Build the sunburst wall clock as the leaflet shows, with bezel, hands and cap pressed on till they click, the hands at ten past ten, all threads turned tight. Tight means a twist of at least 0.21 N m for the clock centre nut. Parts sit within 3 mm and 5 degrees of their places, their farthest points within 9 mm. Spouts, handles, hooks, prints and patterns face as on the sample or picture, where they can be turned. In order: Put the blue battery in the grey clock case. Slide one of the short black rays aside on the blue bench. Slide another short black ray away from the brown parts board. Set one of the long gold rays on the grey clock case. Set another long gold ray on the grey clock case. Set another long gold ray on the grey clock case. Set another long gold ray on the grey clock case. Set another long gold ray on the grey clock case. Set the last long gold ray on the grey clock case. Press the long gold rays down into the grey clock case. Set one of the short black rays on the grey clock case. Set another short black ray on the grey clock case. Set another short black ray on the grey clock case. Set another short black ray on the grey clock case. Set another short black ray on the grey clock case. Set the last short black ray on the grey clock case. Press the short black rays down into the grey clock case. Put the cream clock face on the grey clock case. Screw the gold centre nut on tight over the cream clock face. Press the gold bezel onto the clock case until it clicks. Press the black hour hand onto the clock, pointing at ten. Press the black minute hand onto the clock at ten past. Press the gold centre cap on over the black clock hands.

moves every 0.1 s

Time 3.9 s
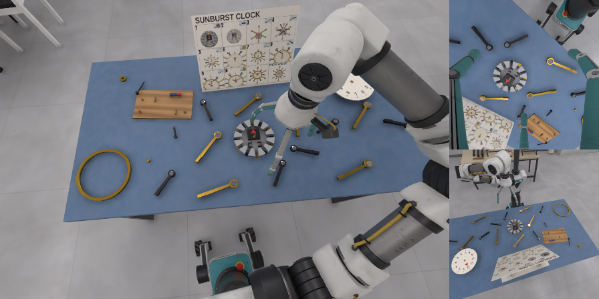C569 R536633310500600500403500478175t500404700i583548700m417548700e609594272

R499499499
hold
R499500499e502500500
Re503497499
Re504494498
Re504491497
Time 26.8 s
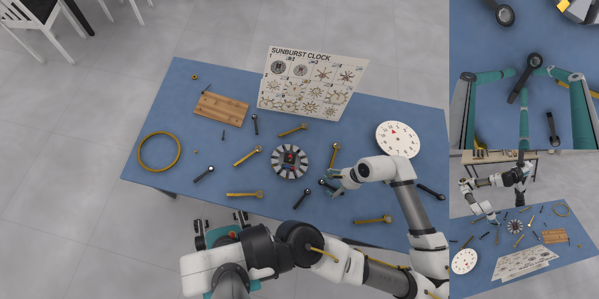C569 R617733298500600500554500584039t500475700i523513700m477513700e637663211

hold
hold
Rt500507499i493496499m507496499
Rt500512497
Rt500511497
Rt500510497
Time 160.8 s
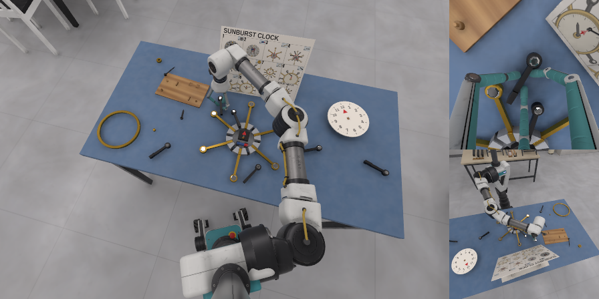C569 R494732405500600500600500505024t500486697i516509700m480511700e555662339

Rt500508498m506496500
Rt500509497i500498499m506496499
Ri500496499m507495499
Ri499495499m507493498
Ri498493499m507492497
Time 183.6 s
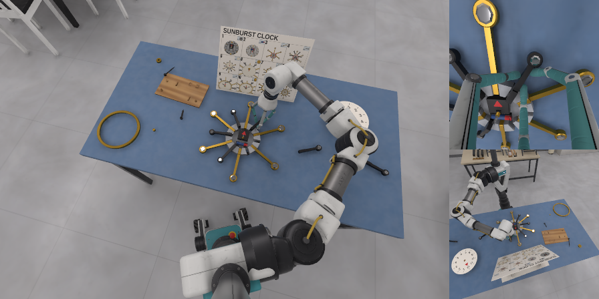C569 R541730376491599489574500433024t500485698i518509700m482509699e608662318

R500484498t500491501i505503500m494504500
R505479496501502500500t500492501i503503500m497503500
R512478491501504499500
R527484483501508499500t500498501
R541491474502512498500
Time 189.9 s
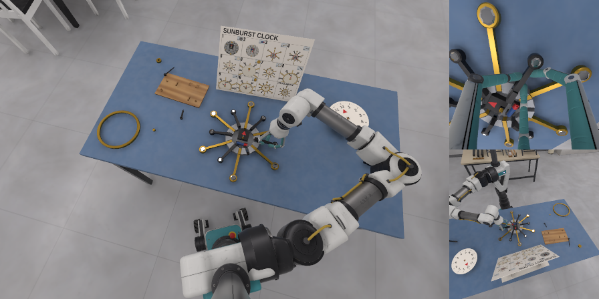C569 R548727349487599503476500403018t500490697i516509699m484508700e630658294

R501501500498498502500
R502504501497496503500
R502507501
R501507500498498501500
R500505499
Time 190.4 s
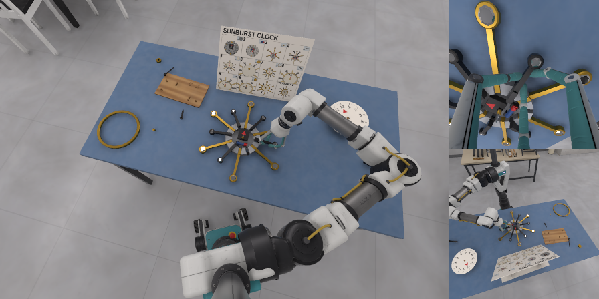C569 R549729349484599500480497402018t500490697i516509699m484508700e630659294

R499503499
hold
hold
hold
R499500499t500504499i499500500m500500499
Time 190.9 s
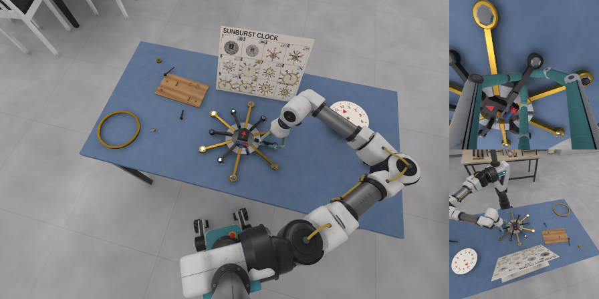C569 R549730349484599499480496402018t500490697i516509699m484509700e630659294

Rt500499500i500501500m500500501
Ri501500500m499500500
Rt500498500i502499500m498499500
R499498498t500498500i503500500m497500500
R499496499t500497500i503501500m497501500
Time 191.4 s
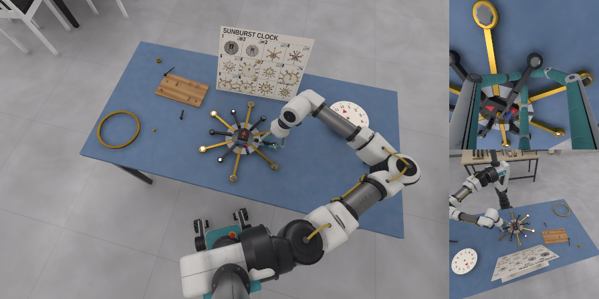C569 R549730349484599499480496402021t500488697i517510699m483510700e630659294

R499490499t500490501i506503500m493503500
R500484499t500490502i504503500m495503500
R506480497t500492501i502501500m497502499
R515479494500501499500t500496501m500500499
R532484491500503499500
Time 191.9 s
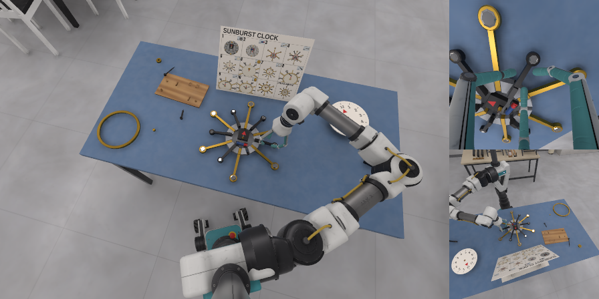C569 R551725349484599500479496402037t500476699i522512699m477513699e631658292

R548490486500504498500
R564496483500506498500
R574498480500507497500
R579499479500507497500
R581498478500507496500
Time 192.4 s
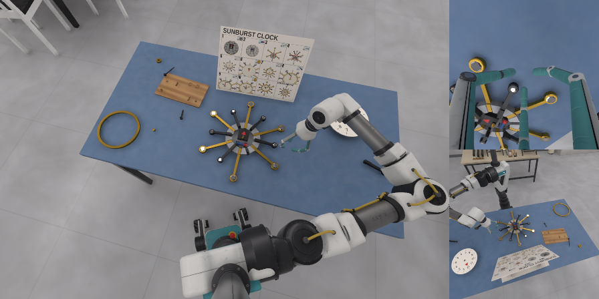C569 R576723343487599501472497404038t500475699i522512699m478513699e640655271

R581498478500507496500
R581498478500507496500
R581499478499507496500e506495449
R581499478499507497500
R581498478499507497500
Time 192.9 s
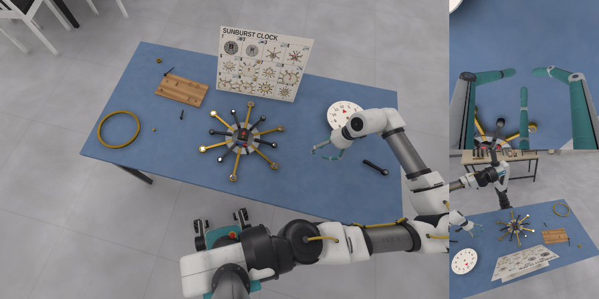C569 R607723335491600501463498407038t500475699i522512699m478513699e644651248

R581499478499507496500
R581498478499507496500e499495471
R581498478500507496500e499498478
R581498478500507496500e499500483
R580498478500507496500
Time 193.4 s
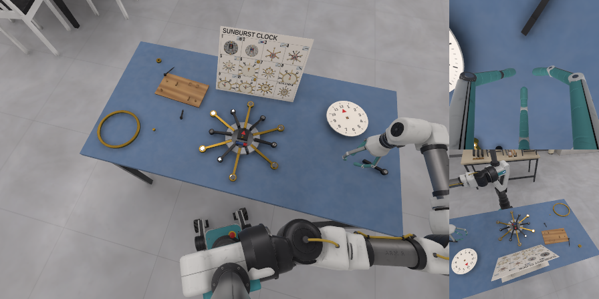C569 R645724327496600501453499412038t500475699i522512699m478513699e643650236

R575499480499507496500
R566499482499506497500
R550498486499505497500
R534498490
R518498495
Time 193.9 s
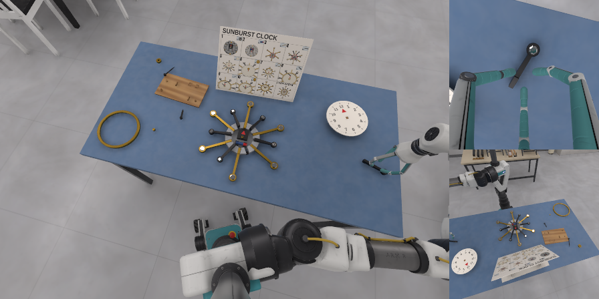C569 R671724320499600500446499416038t500475699i522512699m478513699e642648234

hold
hold
hold
hold
hold
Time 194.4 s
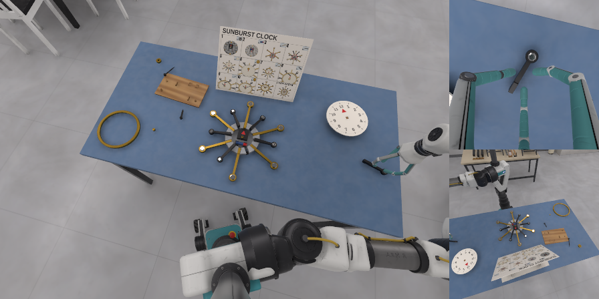C569 R673724319500600500445500416038t500475699i522512699m478513699e643648234

hold
hold
R499498499
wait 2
R499505500e500506503
R500512500
R500519500
R500521500
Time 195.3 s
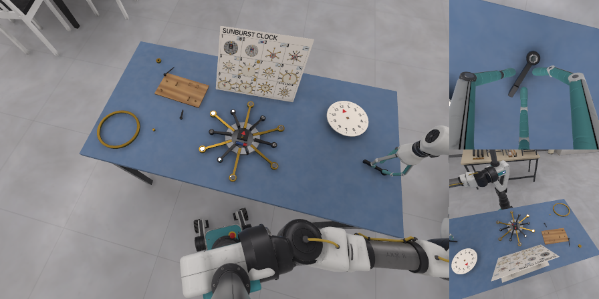C569 R673726319500600500445500416038t500475699i522512699m478513699e643649234

R499518499
R499514499
hold
hold
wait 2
Rt500506500i494497500m506497500
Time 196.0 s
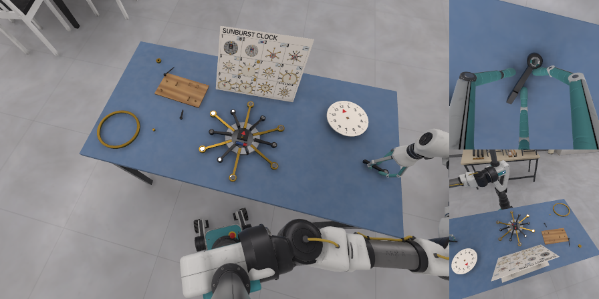C569 R673732319500600500445500416038t500475699i522512699m478513699e643649235

Rt500511497
Rt500511497i495497500m506497500
Rt500510497
Rt500507499
Rt500507499
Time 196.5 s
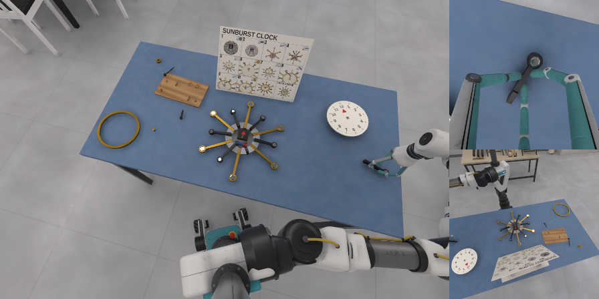C569 R673732319500600500445500416020t500489696i516510700m484510699e643649235

Rt500507499i499499500m501498500
Rt500507498i498498499m501496500
Ri498496499m502494500
Ri498494499m503492499
Ri498492499m503491499
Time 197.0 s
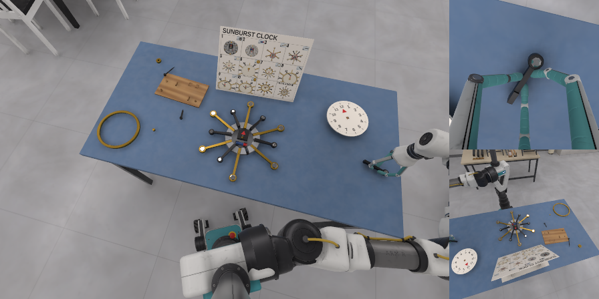C569 R673732319500600500445500416018t500491697i515510700m484510700e643649235

Ri498491499m503490498
hold
hold
R499493499
R498486499500501500500
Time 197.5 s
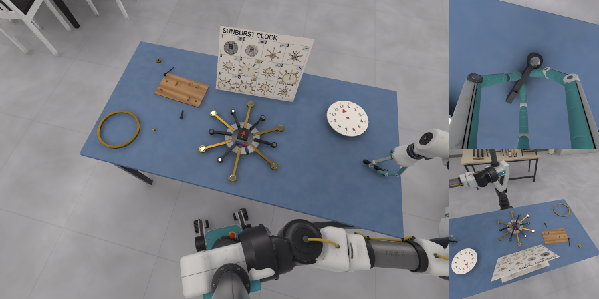C569 R673732319500600500445500416018t500489697i515508700m484508700e643649235

R492475499
R484467500501502500500e500499498
R469469501501504500500e499500493
R454477502501507501500e499500492
R439488502501509502500e499499492
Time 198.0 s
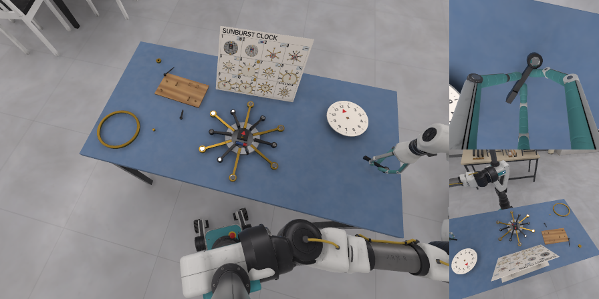C569 R665722320500600501442501419018t500489697i515508700m484508700e642648232

R428494503501510502500e499499494
R422498503501510502500e500501498
R419499503501511502500e500501502
R419498504501511502500e502503505
R419499504502511503500e502504510
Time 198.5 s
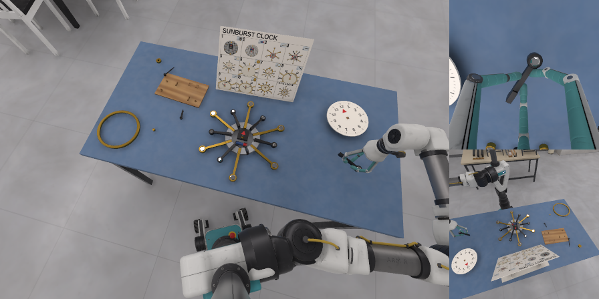C569 R634721322498600503430501428018t500489697i515508700m484508700e642648231

R419498504502511503500e502503516
R419499503502511503500e502504522
R419499503501512502500
R419498504501511502500
R419499503501511502500
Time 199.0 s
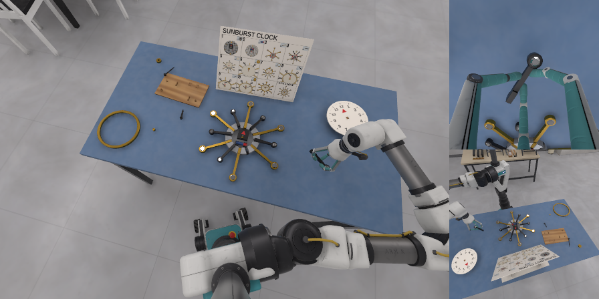C569 R601721325497600506420501440018t500489697i515508700m484508700e643650241

R419499504502511502500
R419499504502512502500
R419498503502512502500
R419499503502511502500
R419499503502511502500
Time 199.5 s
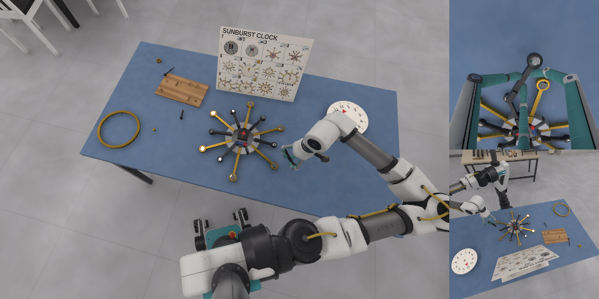C569 R567721326496600509411500454018t500489697i515508700m484508700e641653267

R419499503502511501500
R420500503502511501500e462512583
R426506503502510501500e459510575
R436512502502509502500
R452515501502507502500
